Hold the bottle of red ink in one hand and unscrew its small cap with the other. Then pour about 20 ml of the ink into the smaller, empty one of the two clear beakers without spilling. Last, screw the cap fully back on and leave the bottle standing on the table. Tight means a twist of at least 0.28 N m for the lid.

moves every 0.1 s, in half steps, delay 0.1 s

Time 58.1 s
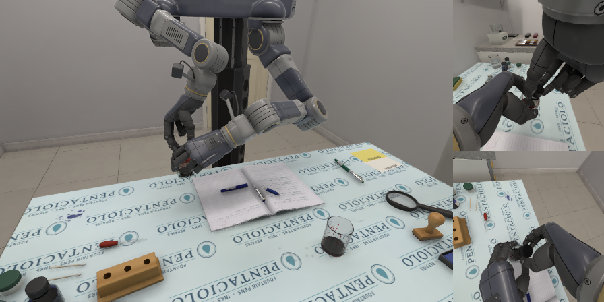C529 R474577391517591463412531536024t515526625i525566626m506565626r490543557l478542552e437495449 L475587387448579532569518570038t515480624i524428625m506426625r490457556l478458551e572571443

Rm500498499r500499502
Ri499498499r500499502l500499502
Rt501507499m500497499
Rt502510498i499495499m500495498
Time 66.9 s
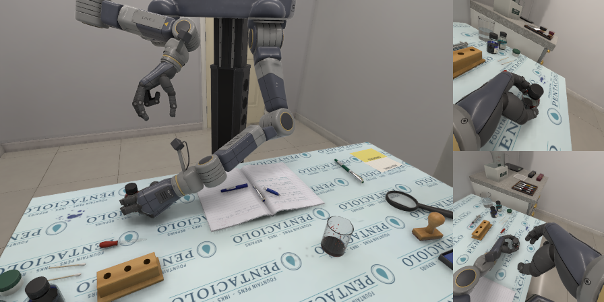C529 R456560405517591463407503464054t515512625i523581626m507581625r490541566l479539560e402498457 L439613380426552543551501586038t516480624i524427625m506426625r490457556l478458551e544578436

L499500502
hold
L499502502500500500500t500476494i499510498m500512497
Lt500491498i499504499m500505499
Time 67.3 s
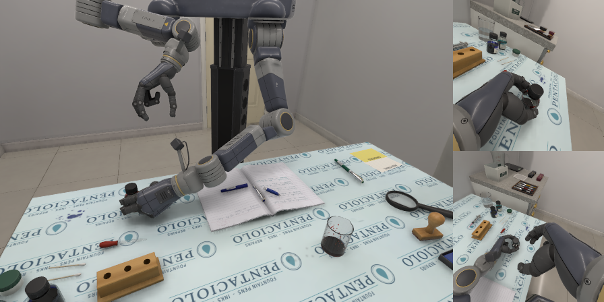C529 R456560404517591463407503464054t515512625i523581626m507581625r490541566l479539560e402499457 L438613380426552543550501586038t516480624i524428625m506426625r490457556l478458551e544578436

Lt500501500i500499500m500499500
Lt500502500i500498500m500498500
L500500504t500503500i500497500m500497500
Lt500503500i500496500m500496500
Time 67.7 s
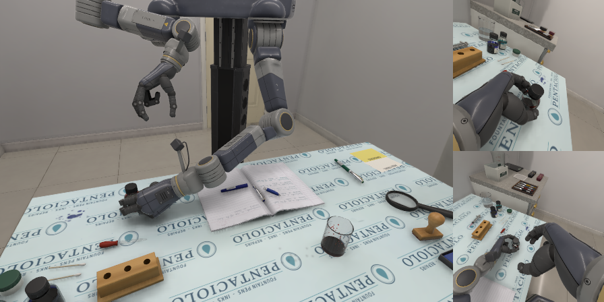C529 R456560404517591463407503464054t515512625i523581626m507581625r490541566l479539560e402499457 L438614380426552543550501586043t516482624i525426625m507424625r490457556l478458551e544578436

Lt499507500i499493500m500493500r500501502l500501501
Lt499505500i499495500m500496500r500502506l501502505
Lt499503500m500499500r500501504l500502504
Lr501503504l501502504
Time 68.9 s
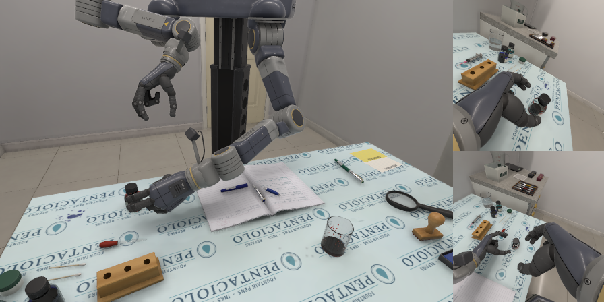C529 R456560404517591463407503464054t515512625i523581626m507581625r490541566l479539560e402498457 L450601374426552542550501586072t515497624i524410625m507410625r490460565l479461560e551575434

L522452490
L516462494
L510472498
L504484500
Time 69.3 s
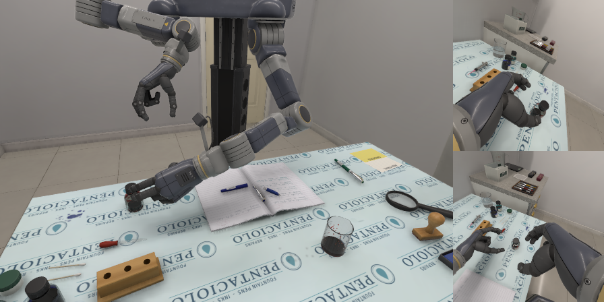C529 R456560404517591463407503464054t515512625i523581626m507581625r490541566l479539560e402498457 L455592371426552542550501586072t515497624i524410625m507410625r490460566l479461560e556572432

hold
hold
hold
hold
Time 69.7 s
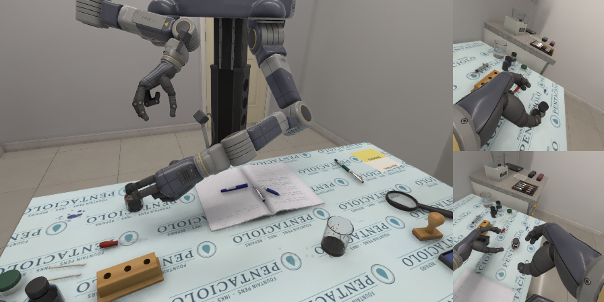C529 R456560404517591463407503464054t515512625i523581626m507581625r490541566l479539560e402498457 L455591371426552543550501586072t515497624i524410625m507410625r490460566l479461560e556571432

hold
hold
hold
hold
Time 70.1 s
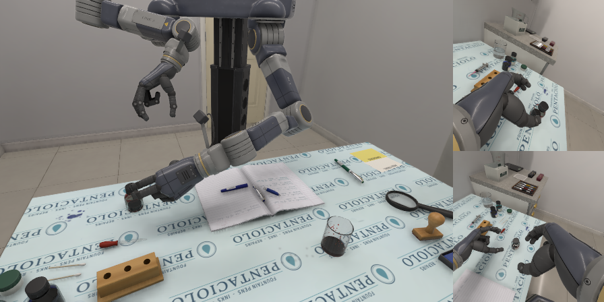C529 R456560404517591463407503464054t515512625i523581626m507581625r490541566l479539560e402498457 L455591371426552543551501586072t515497624i524410625m507410625r490460566l479461560e556571432

hold
hold
hold
hold
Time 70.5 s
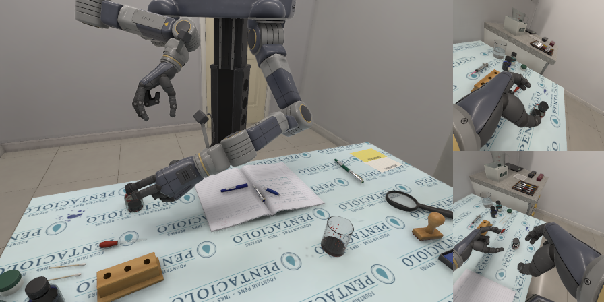C529 R456560404517591463407503464054t515512625i523581626m507581625r490541566l479539560e402498457 L455591371426552543551501586072t515497624i524410625m507410625r490460566l479461560e556571432

hold
hold
hold
hold
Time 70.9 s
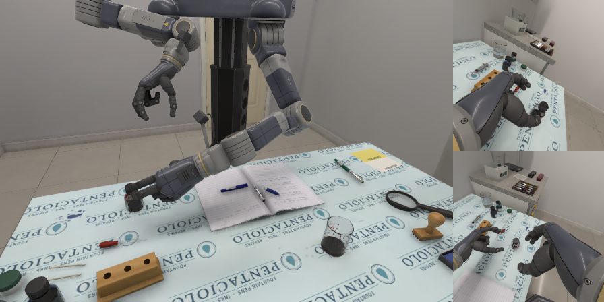C529 R456560404517591463407503464054t515512625i523581626m507581625r490541566l479539560e402498457 L455591371426552543551501586072t515497624i524410625m507410625r490460566l479461560e556571432

done
